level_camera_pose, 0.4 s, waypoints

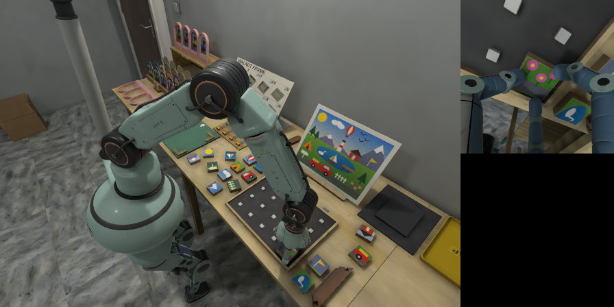R 162 768 353, 1 100 0, 61 -1 -79, 42, tips 0 -25 144, 28 13 146, -28 13 146. Base. Camera 805, -2 69 73, 100 4 0
R541692338501600500561499421042t500500500i500500500m500500500 B500500500

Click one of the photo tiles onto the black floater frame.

R541691339501600500561500421027t500503499i489496497m512496497
